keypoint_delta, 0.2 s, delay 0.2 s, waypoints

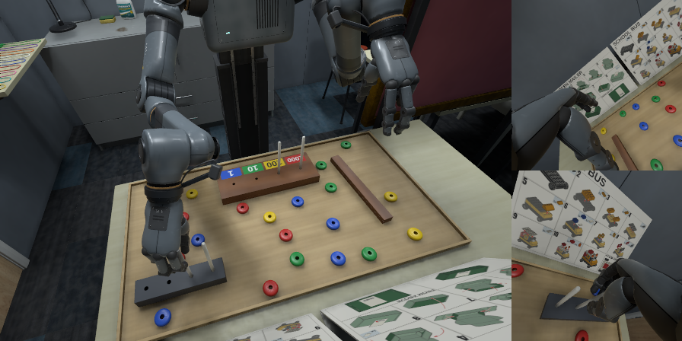R -171 499 247, 0 100 5, -15 5 -99, 14, tips 17 32 124, 25 63 124, 6 62 125, -13 40 67. L 233 323 466, 0 100 0, -26 0 96, 96, tips 17 13 122, 29 -106 123, 6 -107 125, -13 -40 67. Base. Camera 631, -3 72 69, 100 4 0

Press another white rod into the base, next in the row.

R500538499499501494501500509t500504500i500497500m500495500r500500500 L499500500t500500500r500500500 B500500500
